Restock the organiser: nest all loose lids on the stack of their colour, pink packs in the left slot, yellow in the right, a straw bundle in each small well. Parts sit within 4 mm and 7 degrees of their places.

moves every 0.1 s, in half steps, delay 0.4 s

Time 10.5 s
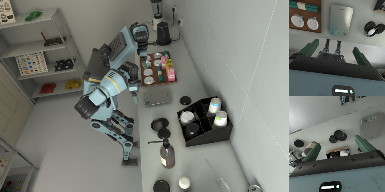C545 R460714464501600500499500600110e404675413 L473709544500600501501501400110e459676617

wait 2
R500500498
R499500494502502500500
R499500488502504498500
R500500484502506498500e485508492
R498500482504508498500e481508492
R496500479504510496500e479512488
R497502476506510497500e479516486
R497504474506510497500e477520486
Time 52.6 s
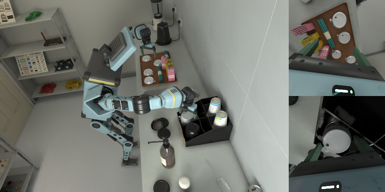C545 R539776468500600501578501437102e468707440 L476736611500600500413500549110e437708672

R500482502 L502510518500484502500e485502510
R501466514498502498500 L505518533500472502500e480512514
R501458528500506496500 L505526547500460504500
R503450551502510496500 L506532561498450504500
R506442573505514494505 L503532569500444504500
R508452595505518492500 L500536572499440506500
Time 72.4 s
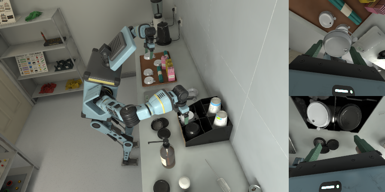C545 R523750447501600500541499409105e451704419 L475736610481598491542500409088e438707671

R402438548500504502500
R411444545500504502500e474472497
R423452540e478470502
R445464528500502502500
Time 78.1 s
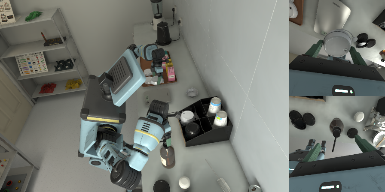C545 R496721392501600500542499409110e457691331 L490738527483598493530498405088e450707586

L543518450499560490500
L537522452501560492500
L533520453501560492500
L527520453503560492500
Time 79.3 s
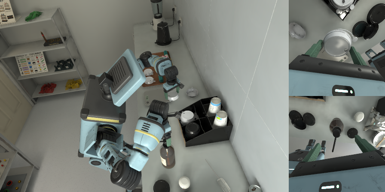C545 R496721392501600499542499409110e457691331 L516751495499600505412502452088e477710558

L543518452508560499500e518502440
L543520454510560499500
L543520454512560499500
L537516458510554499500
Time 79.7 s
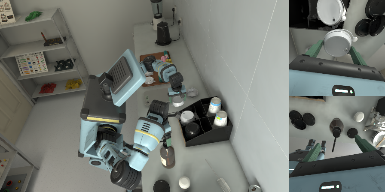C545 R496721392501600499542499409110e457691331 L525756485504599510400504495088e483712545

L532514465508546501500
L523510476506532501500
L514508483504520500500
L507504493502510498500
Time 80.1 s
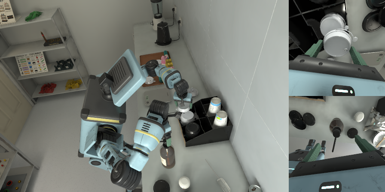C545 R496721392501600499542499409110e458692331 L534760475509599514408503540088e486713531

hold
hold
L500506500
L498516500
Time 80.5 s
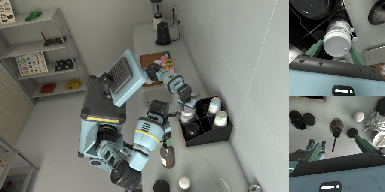C545 R496721392501600500542499409110e458692331 L539763469512598516421500562088e488715523

L496526500
L496532500
L496536500e502512502
L498536500500500502500
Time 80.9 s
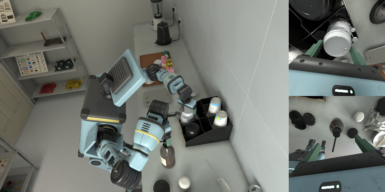C545 R496721392501600500542499409110e458692331 L539763468513598516422500563088e488715523

L500528500
L500522500
L500512500
L500508500500500500513
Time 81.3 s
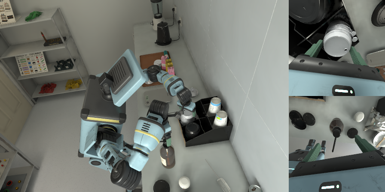C545 R496721392501600500542499409110e457692331 L539770468513598516422500563088e488718524

L500506500
hold
L500500500
hold
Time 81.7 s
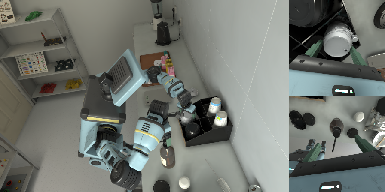C545 R496721392501600500542499409110e457692331 L539774468512598516422500563088e488720524

hold
hold
L500492500
L500482502
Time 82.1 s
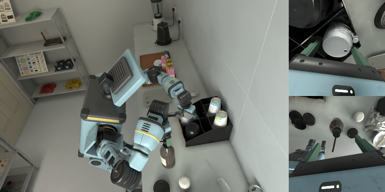C545 R496721392501600500542499409110e457692331 L539775468512598516422499563101e488721524

L497466512500494498500
L495454528498484496500
L491446551499470494500
L486444573497458492500e485466565
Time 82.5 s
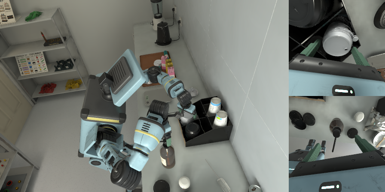C545 R496721392501600500542499409110e457692331 L539774468512598516422499563101e488721524

L482452593497448490500e477468582
L481464605495442489500e472480590
L478480610495438489500e468492591
L478486612495436487500e462494591
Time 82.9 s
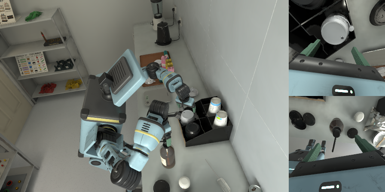C545 R496721392501600500542499409110e457692331 L537764476513598518413503549101e487716529

L478492610496436485500
L480490609496438485497
L480492609495438487500
L480492611496438485497
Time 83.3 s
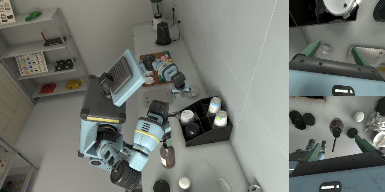C545 R496721392501600500542499409110e457691331 L533757499514597520401513507101e481711549

L480494611496438483500e442500568
L480492611496438483497
L478492610496438483500
L478494610496438483500
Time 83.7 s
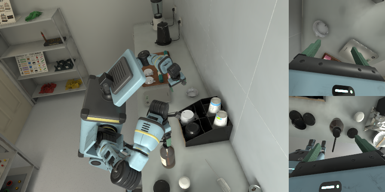C545 R496721392501600500542499409110e457692331 L529755523514596523411523461095e472712567

L480492611496438481500
L480490611494438481497e441506542
L480492611494440481500e444506536
L480492609496440479497e448508531
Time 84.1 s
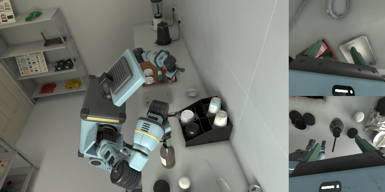C545 R496721392501600500542499409110e457691331 L524753548515595527442531424092e459713581

L480492609496440479500e447510529
L480490611494440479497
L480492611494440479500
L480494611496440477500
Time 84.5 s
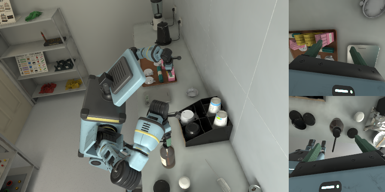C545 R496721392501600500542499409110e457691331 L520752572515594530487532406086e446715590

L480496611496442477500
L478498608494442477500
L478498610495440475500
L480498609497442476503e477502508
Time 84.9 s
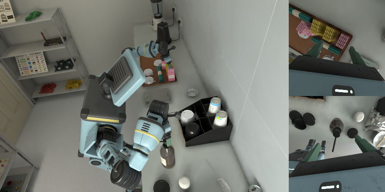C545 R496721392501600500542499409110e457691331 L516750596516593533535526410083e436718596

L482500599496448477500e485498504
L485500583496456481497
L490500559497470488500
L494500536499482492500
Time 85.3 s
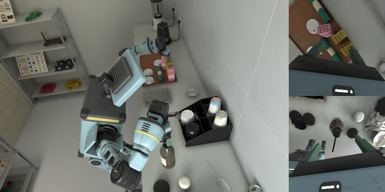C545 R496721392501600500542499409110e457691331 L512749620516592536575513435084e429720598

L496498516500490496500
hold
hold
L502500500500502500503
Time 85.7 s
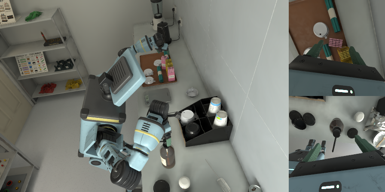C545 R496721392501600500542499409110e457691331 L509749636516591538591501459083e427720599

hold
hold
L500506498500498500497
L500514498
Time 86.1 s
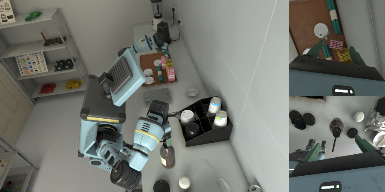C545 R496721392501600500542499409110e457691331 L509749637516591539592500462083e427720599

L500526498500498500497
L500534498500498500500
L500538496500498500497
L500538496500498500500
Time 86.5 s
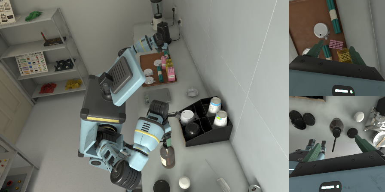C545 R496721392501600500542499409110e457691331 L509750637516591539592500462083e427720599

L500530498500498500497
L500522500
L500512500500500500497
L500508500
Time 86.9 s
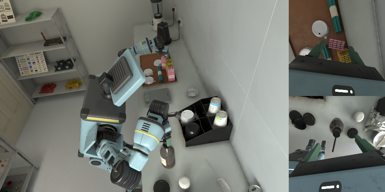C545 R496721392501600500542499409110e457691331 L509758637515591539593500463077e426722599

L500504500500500500497
hold
L500500500500500500497
hold
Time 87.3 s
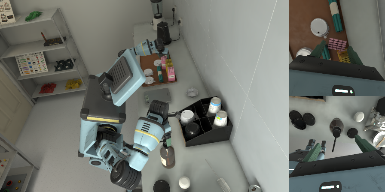C545 R496721392501600500542499409110e457691331 L509762637515591539593500464071e425724600

L500500500500500500497
hold
L500500500500500500497
hold
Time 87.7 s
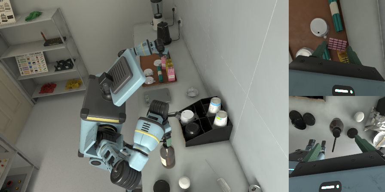C545 R496721392501600500542499409110e457691331 L509762637515591540593500464065e425724600

L500500500500500500497
hold
L500500500500500500497
hold
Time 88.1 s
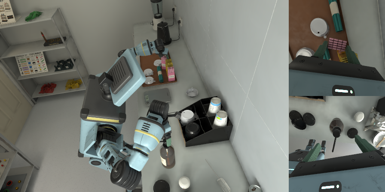C545 R496721392501600500542499409110e457691331 L509762637515591540593500464059e425724600

L500500500500500500497
hold
hold
L500500500500500500496
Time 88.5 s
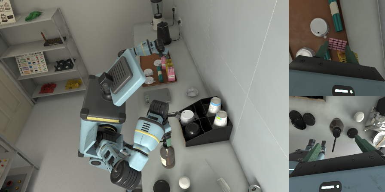C545 R496721392501600500542499409110e457691331 L509762636515591540593500464053e425724600

L500500500500500500508
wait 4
L500490500
L500478500
L502456498
L500434498
L502408496e517470494
L501392494e523462490
L504390484500502500500e528460485
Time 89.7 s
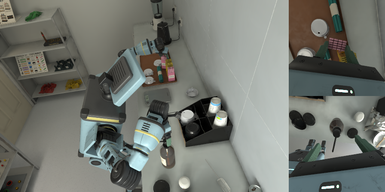C545 R496721392501600500542499409110e457691331 L509759637515591539593500464053e426723600

L509398473500504500500e530458483
L515418449500508500500
L522438426500514500500
L528468402498518502500
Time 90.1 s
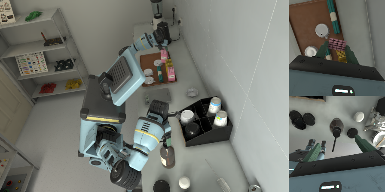C545 R496721392501600500542499409110e457691331 L509738635515591539593500464053e429718598

L534488385496520504500
L537498379498522504500
L537498377498522502500e528492485
L535498377496522502500e530484481
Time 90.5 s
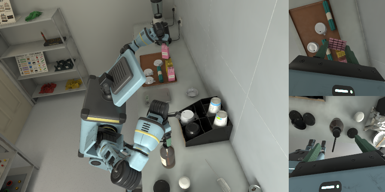C545 R496721392501600500542499409110e458692331 L513722622518591537590500456053e435711595

L533498377496522502500
L535500375498522500500
L537500375498524500500e542480468
L537498377498524500500e538468464
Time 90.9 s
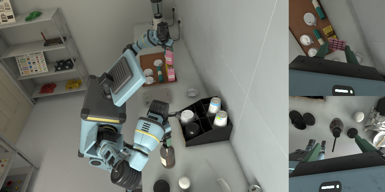C545 R496721392501600500542499409110e458692331 L520721596522592533582501442053e441709592

L535494377498522500500e545470456
L533496377498522500500
L535498377498522500500
L537498379500522500500
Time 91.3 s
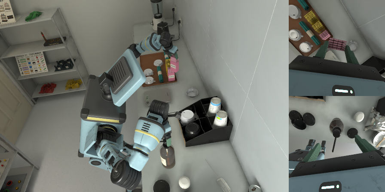C545 R496721392501600499542499409110e457692331 L528721569527593527570500429053e449705586

L535496377500524498500e551480435
L535496377500524498500
L535494377500522498500
L535498377500522498500
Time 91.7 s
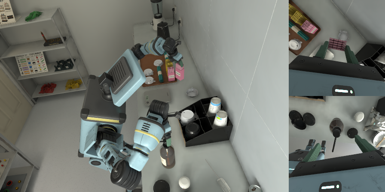C545 R496721392501600499542499409110e457692331 L535721542531593521558500418053e460701575

L535496377500522496500e537488417
L535496377500522496500e534486409
L535496377500522496500e532494403
L535498377500522496500e527496398
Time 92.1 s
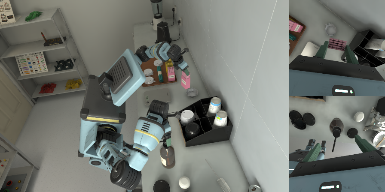C545 R496721392501600499542499409110e457691331 L543720515534592516543500410053e471698560

L535502379502522496500e517498395
L531506393502520496500e513502401
L526508410502516496500e507508412
L519506436500512496500e503508438
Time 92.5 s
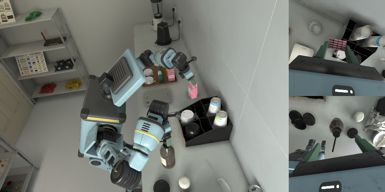C545 R496721392501600499542499409110e457692331 L550719488539592510527499404053e479695540

L512510463500508498500e502506462
L506502485
L502500496
hold
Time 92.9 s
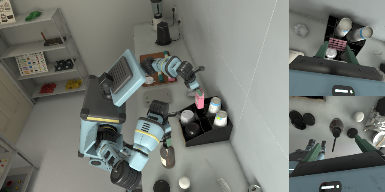C545 R496721392501600500542499409110e457691331 L556721466541591506513501401053e482696517

hold
L498504500
L498512500
L498520500
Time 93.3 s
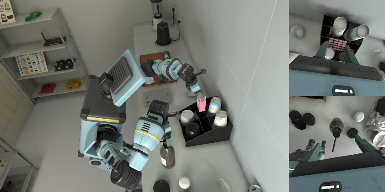C545 R496721392501600500542499409110e457691331 L557722463542590505511500401053e482697512

L498526500500502500500
L500528500
L502528500
L504526500
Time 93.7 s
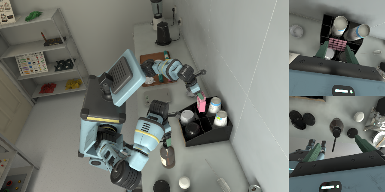C545 R496721392501600500542499409110e457692331 L557724462542591505511500401053e483697513

L504524500
L502526498
L502526498
L500528500
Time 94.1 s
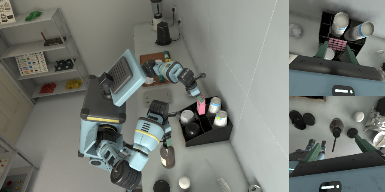C545 R496721392501600500542499409110e457692331 L557730462542590505510500401053e484700515

L498532498
L498530496
L500526496e502508504
L500520498e502504502
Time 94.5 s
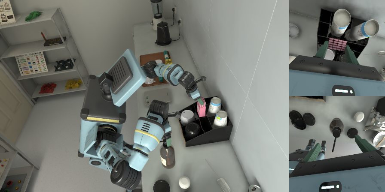C545 R496721392501600500542499409110e457692331 L558735462542590505510500401053e485703516

L500512498e500504502
hold
hold
hold
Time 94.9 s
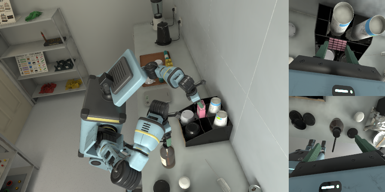C545 R496721392501600500542499409110e457692331 L558742462542590505510500401053e486706518

L500500500
hold
L500508500
L498518500
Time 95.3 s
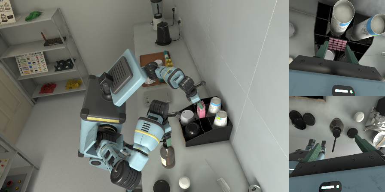C545 R496721392501600500542499409110e457691331 L558743461542590505510500401053e486707518

L500536500
L500550500
L500560500500500502500
L500558500
L498550500e503520506
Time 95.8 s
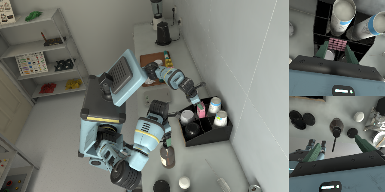C545 R496721392501600500542499409110e457691331 L558746461542590505510500401053e486708518

L498538500e501512506
L500522500
L500510500500500500510
L500502500498500500509
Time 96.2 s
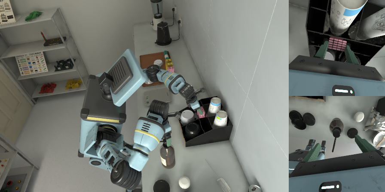C545 R496721392501600500542499409110e457692331 L558758461542591505511500401053e488715520

hold
hold
hold
hold
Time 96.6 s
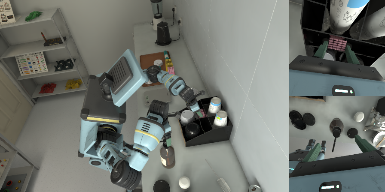C545 R496721392501600500542499409110e457692331 L558763461542591504511500401063e488717520

L498492500
L496482504502498500500
L492470515502494500500
L487464531500490502500
L480464558498480504500
L473472582495472506500
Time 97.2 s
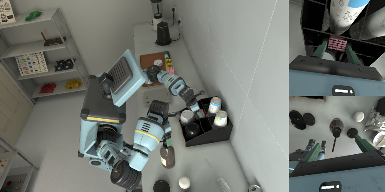C545 R496721392501600500542499409110e457692331 L558762461542591504511499401062e488716521

L469482601495466508500e484482579
L466492613497462508503
L465496617497460508500
L465498617497460508504
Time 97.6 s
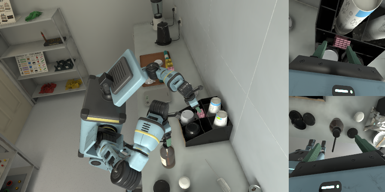C545 R496721392501600500542499409110e457692331 L555755468540591508519500402062e487713526

L465498619497458506500e467500579
L465498617499458506505e462494574
L465496617500460504500
L465496617502460504504
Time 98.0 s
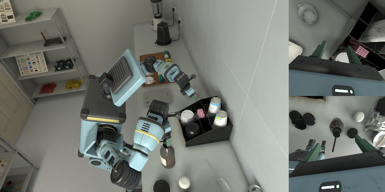C545 R496721392501600500542499409110e457692331 L548752492533593515545498411065e483711545

L465496617502460502500
L465496617504458502505e456502558
L465496617504458502500e454496551
L465496617504460500500
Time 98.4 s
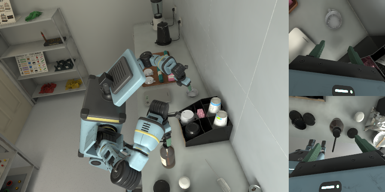C545 R496721392501600500542499409110e457692331 L540752518524595522570499429074e475711561

L467494617506460499500
L465500617506460501500
L466494615508460499500
L466494613508460497503e456500534
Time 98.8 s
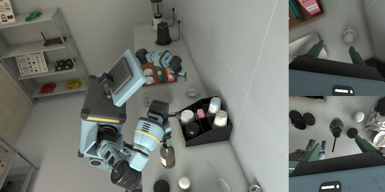C545 R496721392500600500542499409110e458692331 L533751543514594530589502454083e465711574

L469496603508464497500e463498526
L474496590508470497500
L483496563506480499500
L490498539504488500500
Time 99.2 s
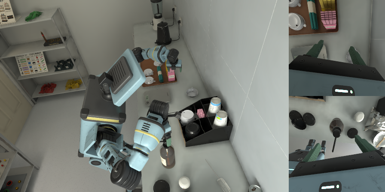C545 R496721392501600500542499409110e457691331 L526750569504593537599502483083e456713584

L494498517502494500500
L498500504
hold
hold
